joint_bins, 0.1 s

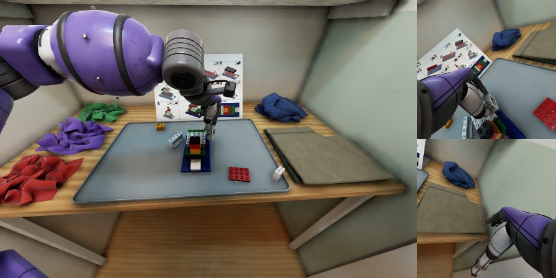R joints 129 78 -72 116 -106 84 -134, 513 -335 166, 0 0 -100, 99 -14 0, 96, tips 15 -12 123, 21 106 124, 4 106 125, -13 107 122. L joints 150 50 -105 120 70 -74 75, 540 147 125, 1 -1 -100, -100 -2 -1, 15, tips 15 -26 124, 16 -66 125, 7 -45 63, -10 -42 56. Torso joints 277. Base. Head 21 39. Camera 204 30 369, 72 27 -63, 35 -94 0

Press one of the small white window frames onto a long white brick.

128 128 128 128 128 128 128 255 128 128 128 128 128 128 128 128 128 128 128 128 128 127 128 127 125 119 141 0 128 128 128 128 128 128 128 128 128 128 128 128 128 128 128 128 128 128
